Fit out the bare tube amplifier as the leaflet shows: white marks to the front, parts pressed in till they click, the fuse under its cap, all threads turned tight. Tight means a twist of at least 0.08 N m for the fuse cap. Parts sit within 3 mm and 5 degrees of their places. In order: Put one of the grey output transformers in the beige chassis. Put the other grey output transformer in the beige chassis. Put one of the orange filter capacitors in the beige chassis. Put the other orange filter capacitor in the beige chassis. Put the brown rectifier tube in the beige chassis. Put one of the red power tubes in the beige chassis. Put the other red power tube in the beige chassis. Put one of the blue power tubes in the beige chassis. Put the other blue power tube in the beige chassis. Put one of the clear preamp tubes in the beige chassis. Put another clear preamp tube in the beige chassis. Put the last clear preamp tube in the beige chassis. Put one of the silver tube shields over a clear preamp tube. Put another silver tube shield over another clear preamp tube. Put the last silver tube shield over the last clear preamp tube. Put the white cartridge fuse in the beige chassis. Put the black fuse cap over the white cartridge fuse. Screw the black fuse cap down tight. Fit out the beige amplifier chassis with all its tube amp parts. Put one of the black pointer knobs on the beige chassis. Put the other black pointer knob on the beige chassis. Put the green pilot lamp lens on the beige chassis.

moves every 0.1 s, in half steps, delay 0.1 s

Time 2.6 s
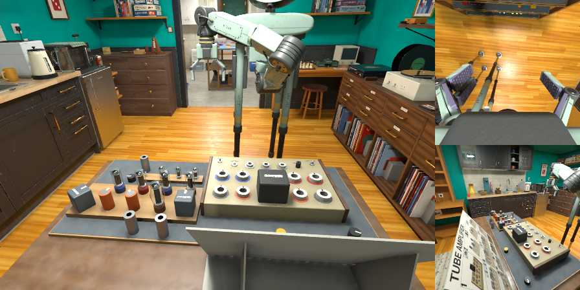C529 R487564503500600500400500504120e557533454

hold
B502498500
B506493500
B513486500
B520479500
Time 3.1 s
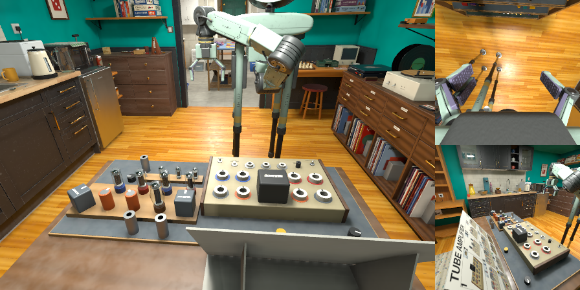C529 R485564502500600500400500504120e555533453

B525473501
B530468501
B534463501
B535462500
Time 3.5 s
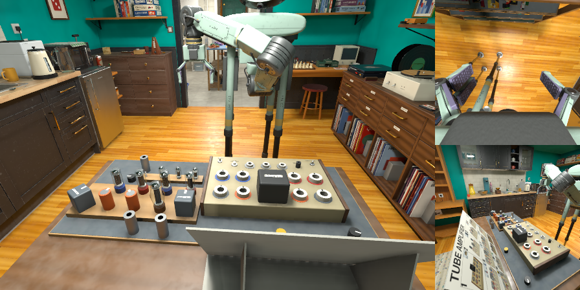C529 R473564491500600500400500504120e544533443

B536460501
B536461501
B536461501
B534464500
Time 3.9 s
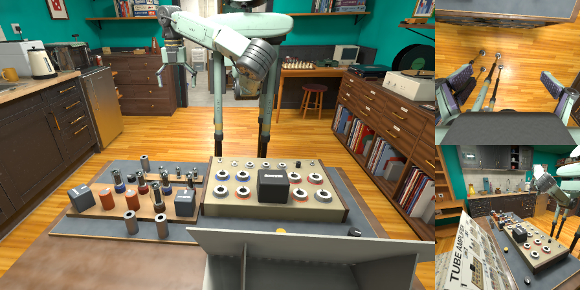C529 R455564475500600500400500503120e527533428

B531467500
B526473500
B519479501
B513485501
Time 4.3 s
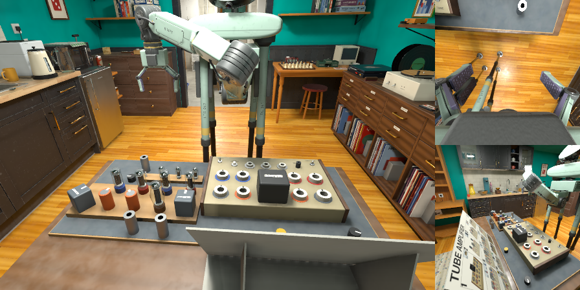C529 R441565463500600500400500503120e512533415

B507492500
hold
hold
hold
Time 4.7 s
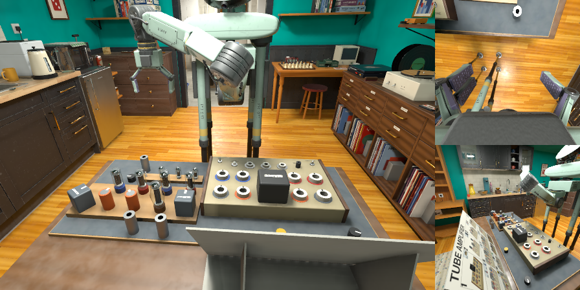C529 R438564461500600500400500503120e508533412

hold
hold
hold
R493504485500496500500
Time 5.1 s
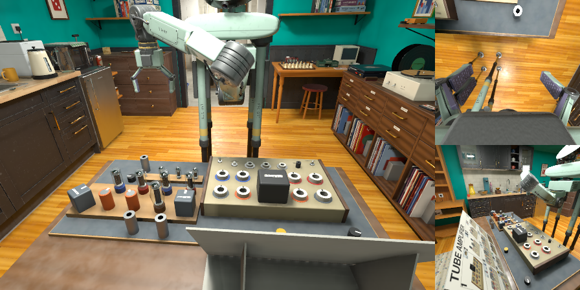C529 R439564461500600500400500503120e508533412

R482512464500492500494
R467522436500484500500
R457530416500478500483
R451534403500472500500
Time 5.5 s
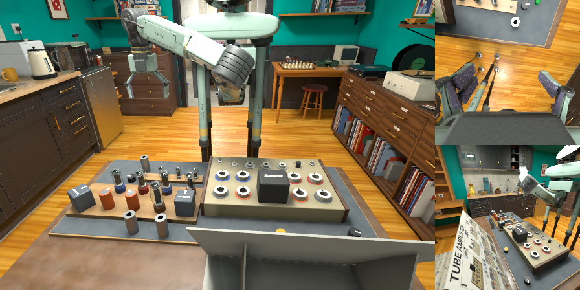C529 R433568451500600500400500495112e509535411

R448536398498468501480
R448538398498466501500
R448538398498464501483
R448538398498464501500
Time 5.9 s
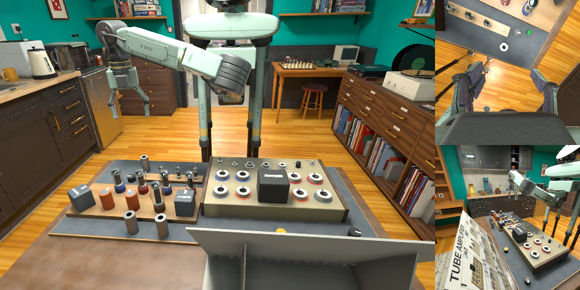C529 R423576429501600501404501471089e507540409

R448540398498462501480
R449542400497462502500
R446544399497464502490
R446546399498466501500
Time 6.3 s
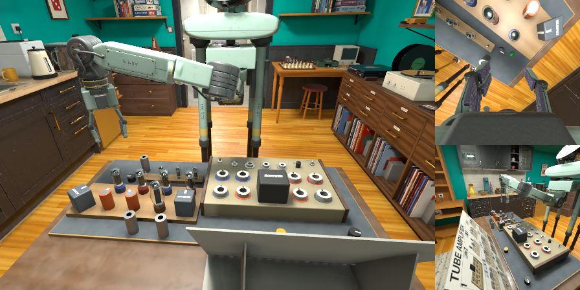C529 R412584407501600501416501446066e500543408

R448548403498468501500
R450550406497472502500
R455552413497476502500
R463550431497482502500
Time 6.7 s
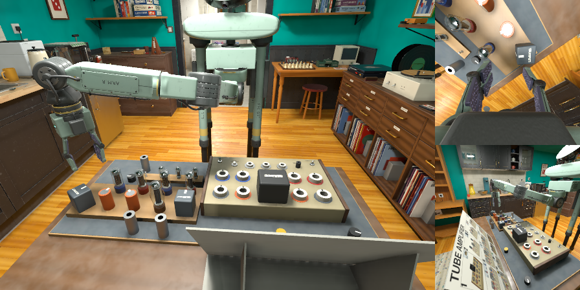C529 R401595386501600501430502429061e488549408

R474546450497488502500
R485536472497494502500
R492526491
R496512498
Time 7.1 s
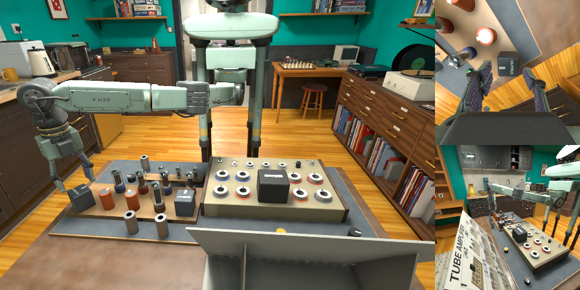C529 R397604377501600500436501423061e480555409

hold
R500500500
hold
R500502500
R499514503501498502500
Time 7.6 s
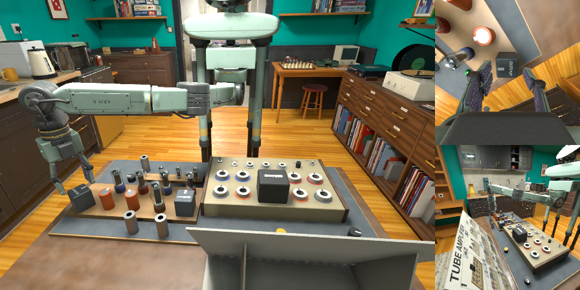C529 R397605377500600500436500423061e480555409

R498530504
R498546501
R498550501
R500540500
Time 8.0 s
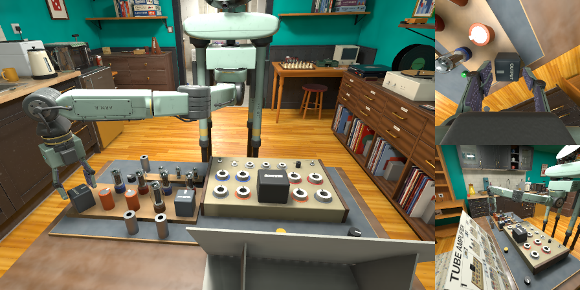C529 R396611377499600500436500423061e481558408

R500524500500500500460
R500512500500500500460
R500504500500500500460
R500500500500500500460
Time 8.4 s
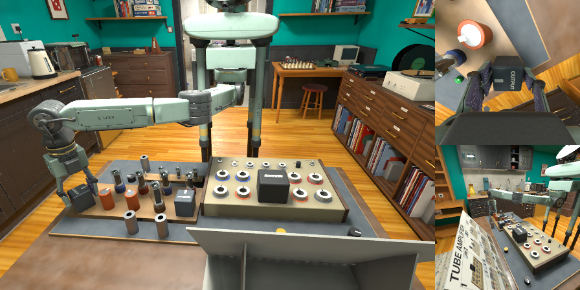C529 R396617377500600500436500423058e481561408

R500500500500500500460
R500500500500500500490
R500500500500500500490
R500500500500500500490
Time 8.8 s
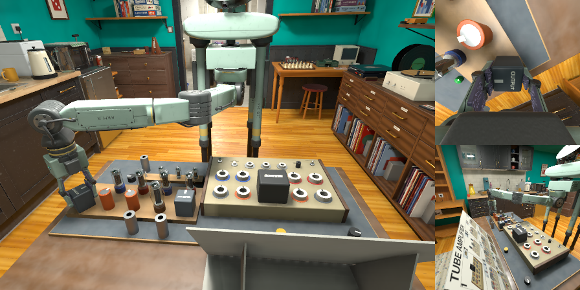C529 R396617377500600500436500423050e481561408

R500496500
R500480500
R500456500
R503426501
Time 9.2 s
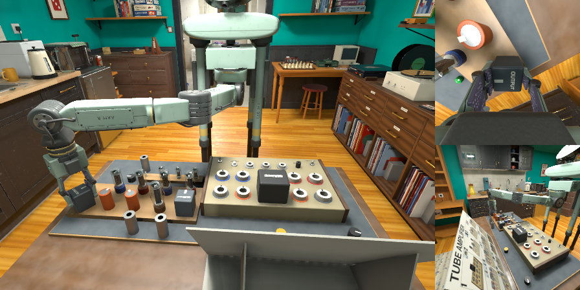C529 R396616377500600500436500423050e481561408

R510406501
R538406500500496500500
R567418498500494500500
R594434495500492500500
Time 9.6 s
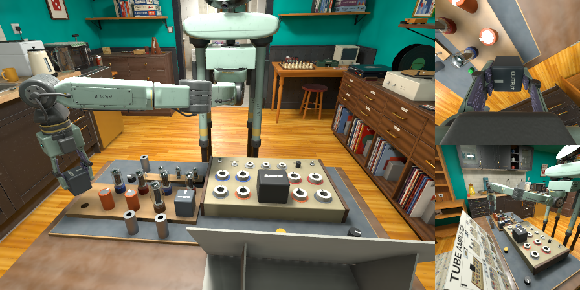C529 R400599378500600500437500422050e484552409

R611442496500492500500
R621452497502490499500
R624458498502488499500
R625466497502488499500
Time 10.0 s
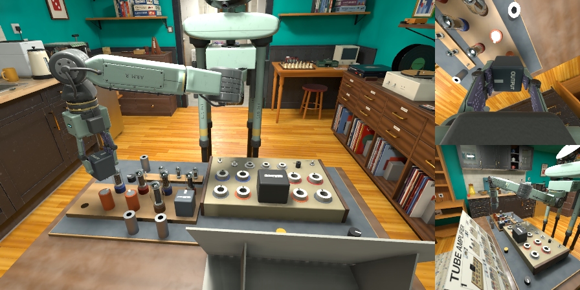C529 R422587377499600499442499418050e506545407

R627470495502488499500
R627474495502486499500
R625476497502486499500
R628480497502486499500
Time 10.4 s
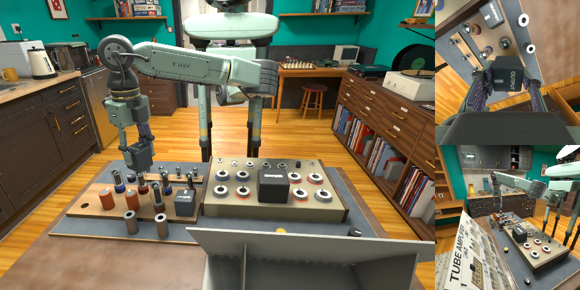C529 R449581376499600500450499413050e530542410

R628482497502486499500
R629486494502484499500
R627488495502484499500
R628490497502484499500
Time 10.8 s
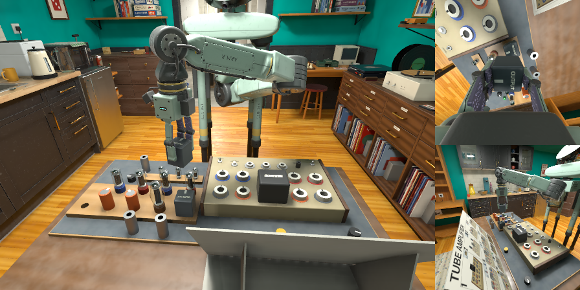C529 R476577375499600500460500408050e552542418

R628492497500486500500
R630494496500486500500e573504560
R625496497502486499500e564488568
R627498495501484497500e557490568
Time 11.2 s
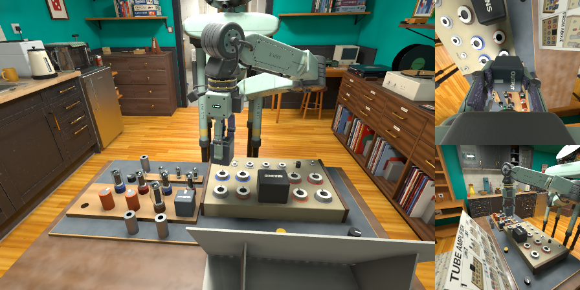C529 R504576375499600500470500405050e570544431

R628500497499484498500e553504561
R628506497500486500500e550514556
R625508497500488500500
R625514497502488499500e534498557
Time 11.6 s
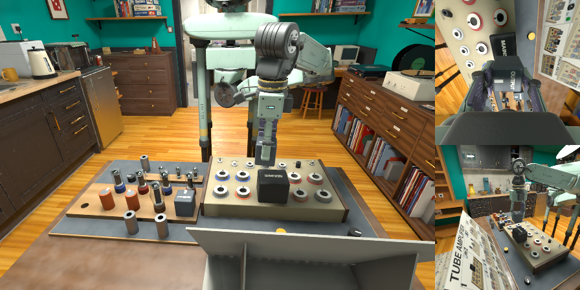C529 R532577374499600500481500402050e582544444

R623520496502488499500e527494554
R620528495499490498500e526506545
R609540497499492498500e525522536
R582548498499494498500e520528525
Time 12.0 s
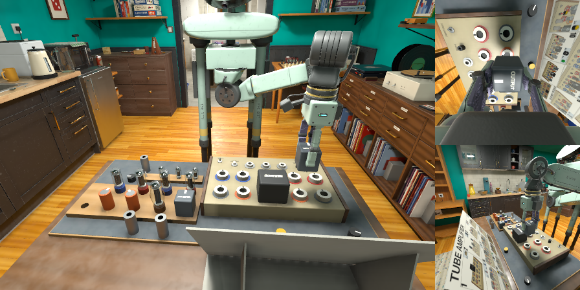C529 R558582373499600500489500401050e588546455

R556550498499496498500e516528518
R527540497500498500500e510520508
R509526499
R500510500
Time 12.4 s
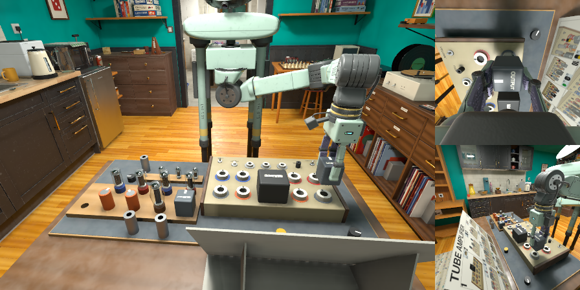C529 R572593373500600500492500400050e592551459

hold
hold
hold
hold
R497508499
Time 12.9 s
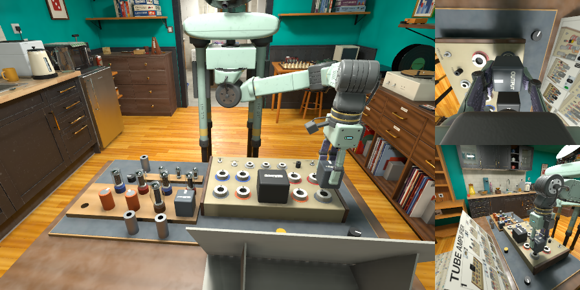C529 R572595373500600500492500400050e592552459

R496520498
R499522498
R500516500
R500512500
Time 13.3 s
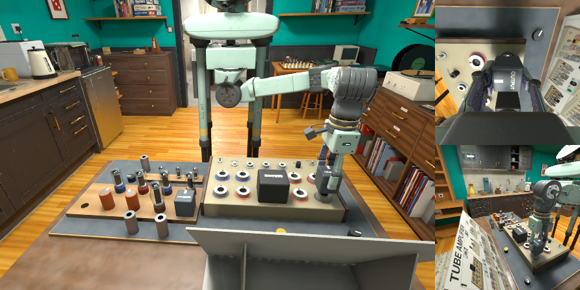C529 R571599373500600500492500400050e593554459

R500512500
R500512500
R501512502
R498512501
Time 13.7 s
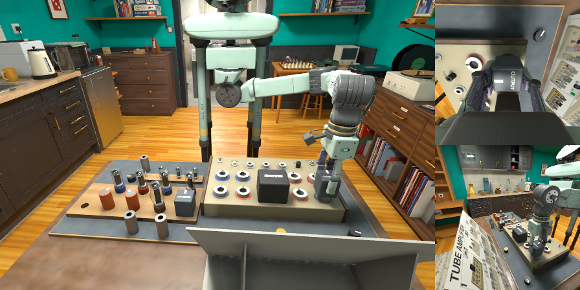C529 R571603373500600500492500400050e593556459

R498512501
R498516501
R500520500
R500522500
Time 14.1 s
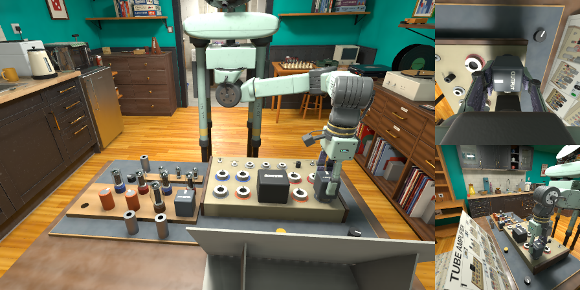C529 R572603373500600500492500400050e593556459

R500524500
hold
R500520500
R498508501
R498496501
R498494501
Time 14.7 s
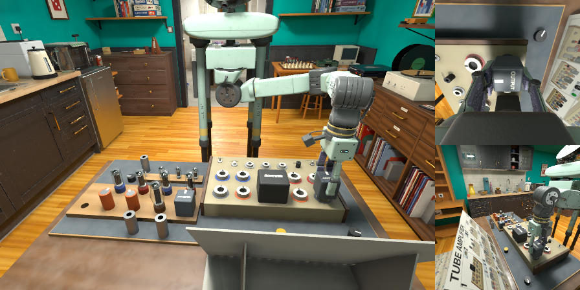C529 R571604373500600500492500400050e593557459

hold
hold
R500496500501500502511
hold
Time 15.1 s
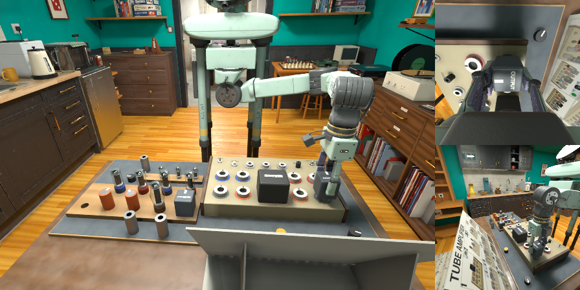C529 R571604373500600500492500400050e594556460

hold
hold
R500492500
R500472500
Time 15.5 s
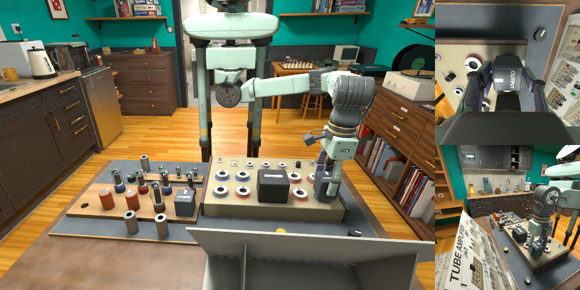C529 R571603373499600500492500400061e593556459

R497454502499500498500
R491444501
R469446500
R437456497
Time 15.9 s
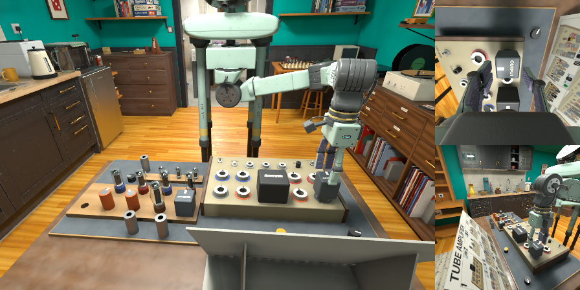C529 R570593373500600499492499400061e592552459

R406472498502500499500
R385484497
R374494499
R376500498
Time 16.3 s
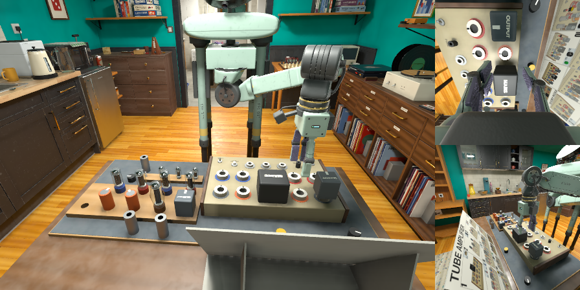C529 R549587372500600500492500400061e588547453

R374506499
R376510498
R376514498
R379516499
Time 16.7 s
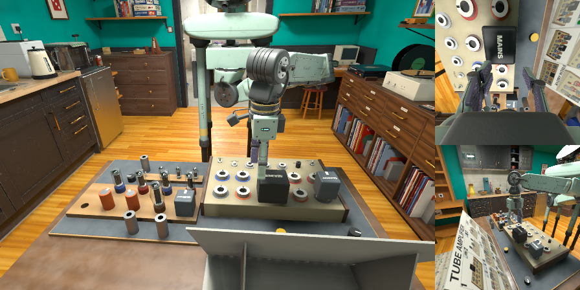C529 R522589372501600500492500400061e579544441

R376520498
R376524498
R380528497
R386532499
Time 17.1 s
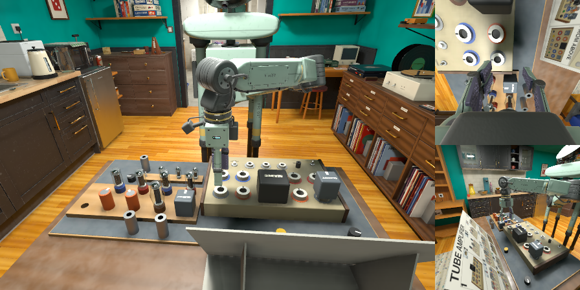C529 R495594371501600500492500400061e567543428

R400536499
R422538500
R451536498
R477530498
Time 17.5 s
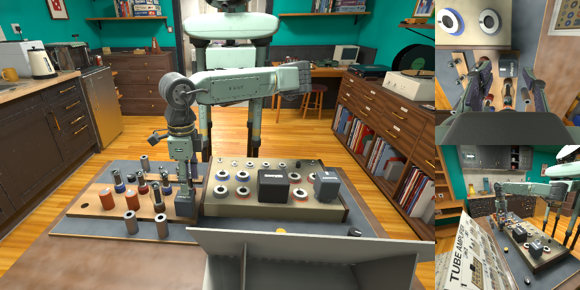C529 R476601371501600501492501400061e554545418

R493520500
hold
hold
hold
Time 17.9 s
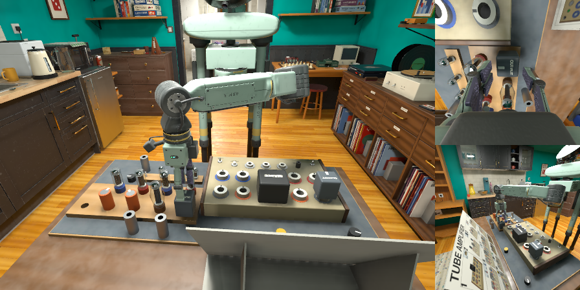C529 R474605371500600500492500400061e552547416

hold
R502514499
R500532500
R500546500
R500550500
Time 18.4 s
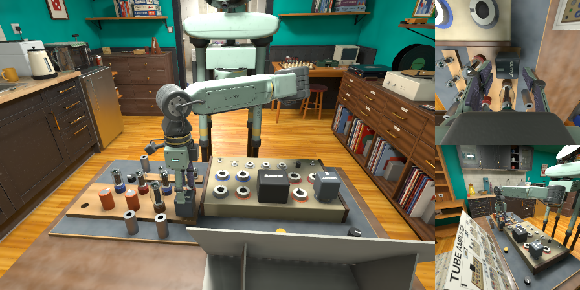C529 R474608371500600500492500400061e552549416

R500540500
R500524500
R500510500
hold
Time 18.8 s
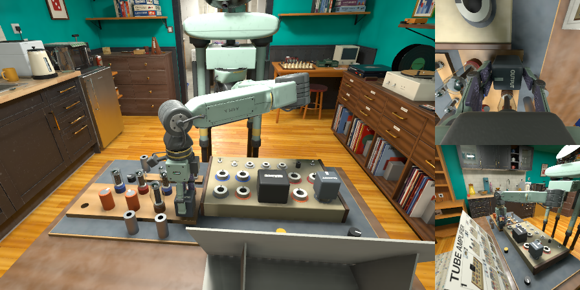C529 R474616371500600500492500400061e553552415

hold
R500500500500500500460
R500500500500500500460
R500500500500500500460
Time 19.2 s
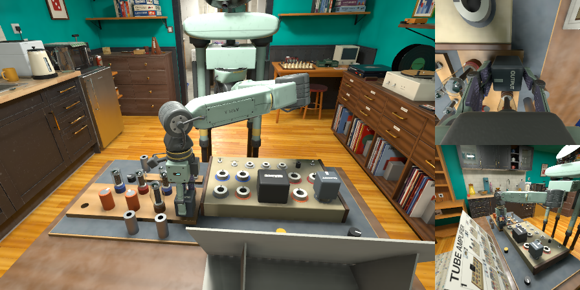C529 R474617371500600500492500400059e553553415

R500500500500500500460
R500500500500500500460
R500500500500500500490
R500500500500500500490
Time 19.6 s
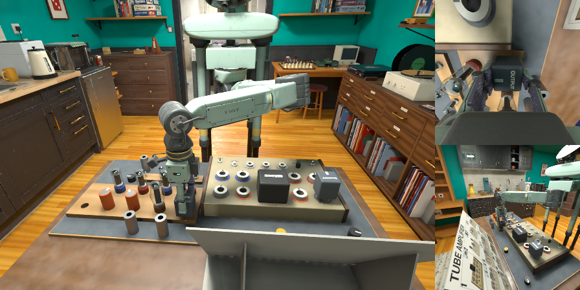C529 R474617371500600500492500400050e553553415

R500500500500500500490
R500498500
R500482500
R503462501
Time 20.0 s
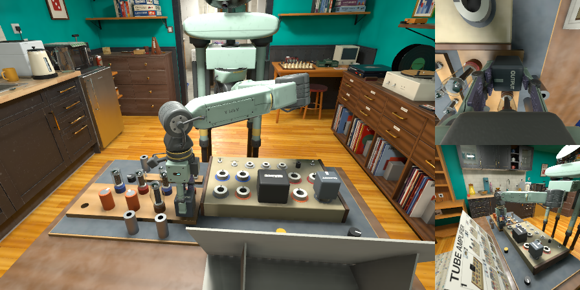C529 R474617371500600500492500400050e553553415

R507434503
R518410505
R541408512
R567418519
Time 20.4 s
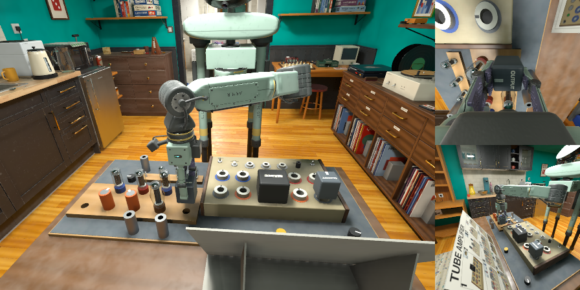C529 R477602372500600500492500400050e554547417

R582440524
R584458525
R570484522
R554502518
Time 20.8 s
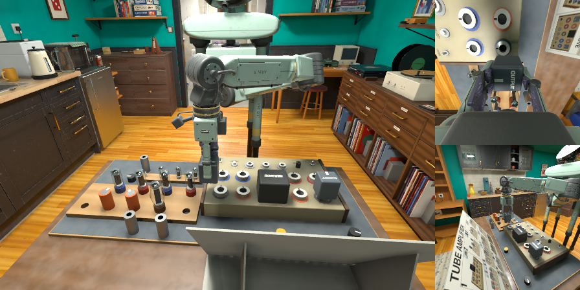C529 R494591377500600500492500400050e565542428

R531514509
R512516504
R501510502
hold
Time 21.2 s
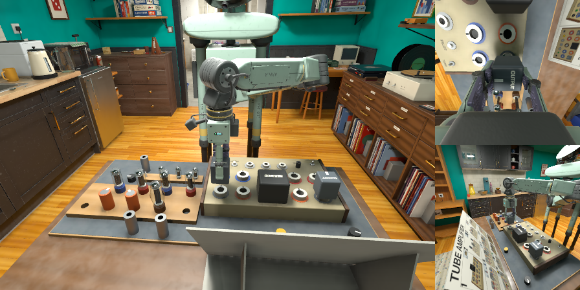C529 R499594379500600500492500400050e571543432

hold
R500508500
R500520500
R500522500
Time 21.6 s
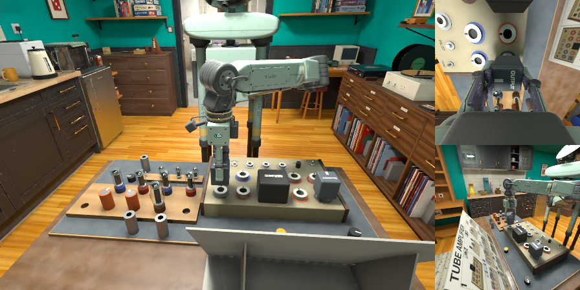C529 R499596378500600500492500400050e571544432

R501516502
R499512503
R498512501
R500512500
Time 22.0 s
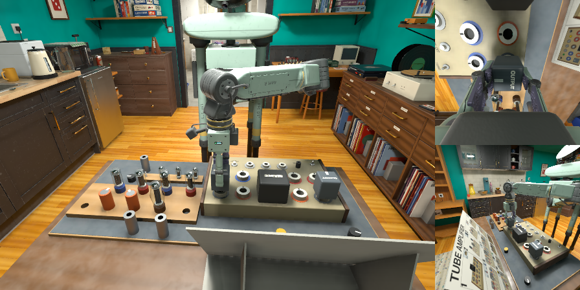C529 R499601379500600500492500400050e572546432

R500512500
R500512500
R500512500
R500514500
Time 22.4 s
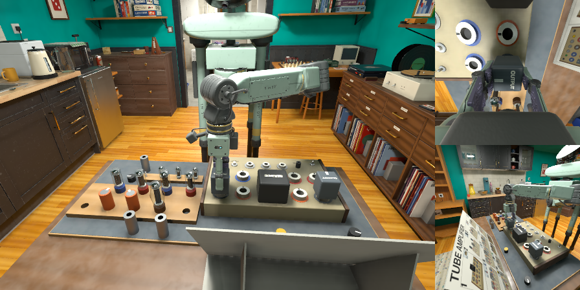C529 R499603379500600500492500400050e572547431

R500518500
R500520500
R500522500
R500520500
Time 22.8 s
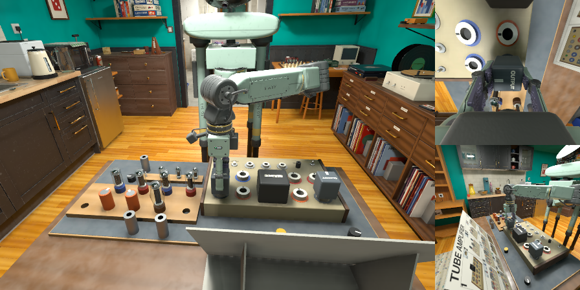C529 R499603379500600500492500400050e572548431

R500518500
R500506500
R500496500
R500492500
hold
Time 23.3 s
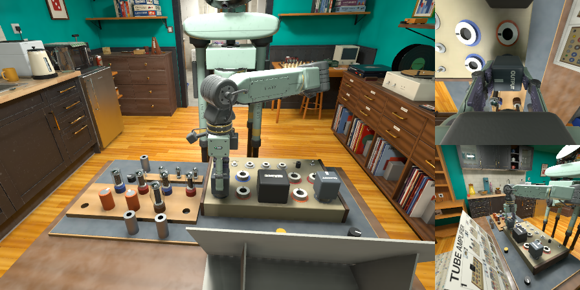C529 R499603379500600500492500400050e572548431

hold
R500496500
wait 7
R500500500500500500511
hold
hold
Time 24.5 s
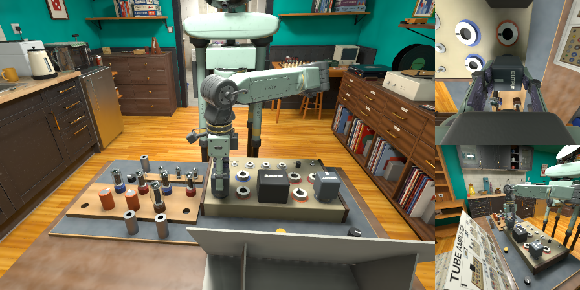C529 R499603379500600500492500400051e572547431

hold
hold
hold
R500496500
R500478500
